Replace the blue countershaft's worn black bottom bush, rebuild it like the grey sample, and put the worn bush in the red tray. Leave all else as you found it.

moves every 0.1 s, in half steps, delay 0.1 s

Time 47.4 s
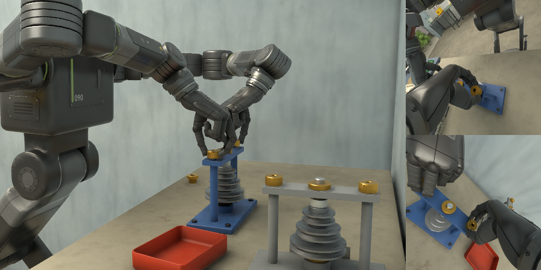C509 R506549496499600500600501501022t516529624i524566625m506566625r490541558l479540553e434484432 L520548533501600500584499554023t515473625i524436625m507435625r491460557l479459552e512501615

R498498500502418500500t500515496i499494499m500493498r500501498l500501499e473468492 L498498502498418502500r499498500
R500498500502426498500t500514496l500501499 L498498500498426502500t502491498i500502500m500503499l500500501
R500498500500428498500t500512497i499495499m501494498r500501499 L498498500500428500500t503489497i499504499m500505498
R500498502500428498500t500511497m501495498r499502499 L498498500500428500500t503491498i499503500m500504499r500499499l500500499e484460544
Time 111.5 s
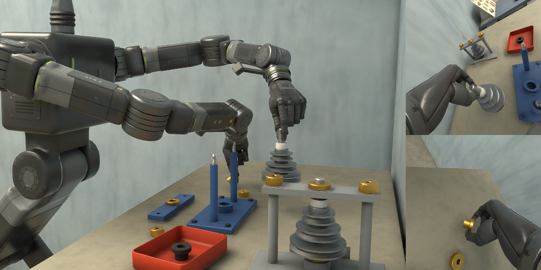C509 R524583575518598501490501600019t515523624i515570625m506545563r490543556l478541551e468527496 L549543518501600491484509598001t517463624i516440625m507455563r490457556l478458551e511489615

R482492498506510464500e494496443
R480498500502512464500e494496456 L496486501
R478502499500514465500e487518468
R478502499498514463500e479542477
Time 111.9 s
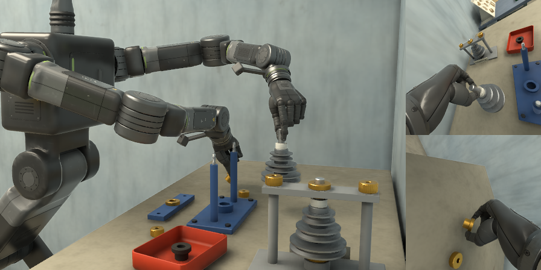C509 R522582575542591501498500600019t516523624i515570625m506545563r490543556l478541551e467527484 L549543519501600491484509598001t517463624i516440625m507455563r490457556l478458551e511489616

R480502498498514463500e472556486
R482502496498514463500
R484500498498514463500
R484504498498514463500
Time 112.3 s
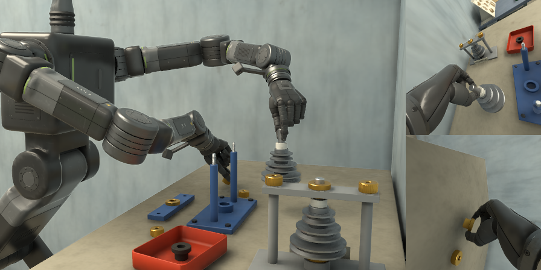C509 R519583574565576494509500600019t516523624i515570625m506545563r490543556l478541551e460540480 L549543519501600491484509598001t517463624i516440625m507455563r490457556l478458551e511489616

R484502498498514463500
R484502498498512463500
R486500499498510471500
R488500497498508479500
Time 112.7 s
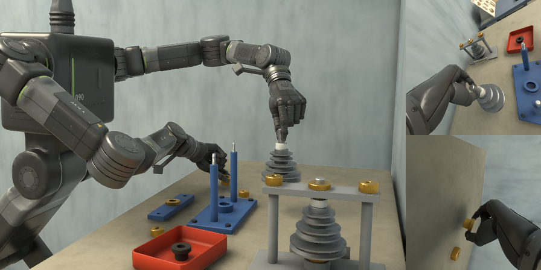C509 R517583574579560488516498599019t516523624i515570625m506545563r490543556l478541551e454550481 L549544519501600491484509598001t517463624i516440625m507455563r490457556l478458551e511489616

R495498497499504487500
hold
hold
hold
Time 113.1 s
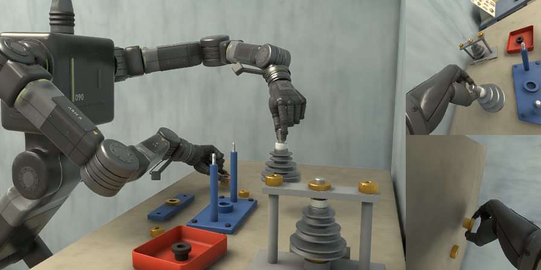C509 R517583574583554486518497598019t516523624i515570625m506545563r490543556l478541551e450554482 L549544519501600491484509598001t517463624i516440625m507455563r490457556l478458551e511489615

hold
hold
hold
hold
R496502501499500496500
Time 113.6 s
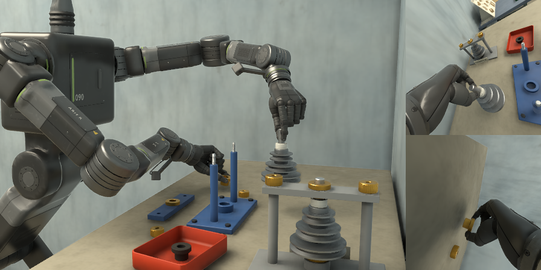C509 R517584574583554486518498598019t516523624i515570625m506545563r490543556l478541551e450554482 L549544519501600491484509598001t517463624i516440625m507455563r490457556l478458551e511489615

R496508501500500492500
R496512501500500492500t500517496
R497510497499500494500
R496506499499500496500
